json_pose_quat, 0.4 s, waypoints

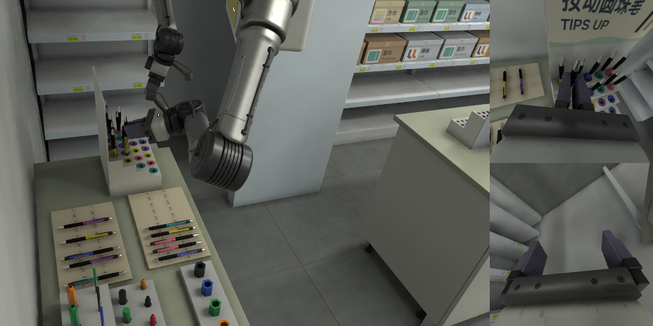R 303 -220 143, 31 -4 -95, 13 99 0, 94. L 346 164 206, 93 -11 -34, -12 -99 0, 8. Base. Camera 249 1186 871, -17 -79 -59, -98 12 12
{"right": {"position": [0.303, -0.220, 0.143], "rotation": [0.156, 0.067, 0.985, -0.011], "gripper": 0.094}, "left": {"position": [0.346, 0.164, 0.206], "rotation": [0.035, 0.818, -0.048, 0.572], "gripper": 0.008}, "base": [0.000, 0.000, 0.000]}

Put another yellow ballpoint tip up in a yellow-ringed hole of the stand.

{"left": {"position": [0.345, 0.163, 0.173], "rotation": [0.035, 0.818, -0.047, 0.572], "gripper": 0.000}}
